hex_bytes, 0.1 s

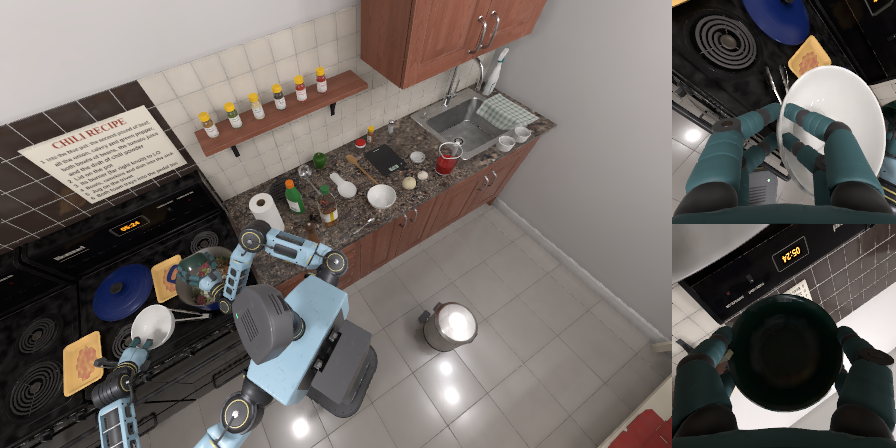R -626 948 425, -74 -18 65, -53 -43 -73, 104, tips 20 -59 131, 19 61 131, -19 57 132, -19 -55 132. L -740 972 136, -35 71 61, 35 -50 79, 0, tips 19 6 129, 19 -9 130, -19 -10 130, -19 4 130. Base. Camera 1186, -6 85 53, 100 7 0

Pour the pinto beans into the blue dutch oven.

7F68018047F981662F34F800800800800800800800800800800800800800800800800800800FFF800800800800800800800800800800800800800800800
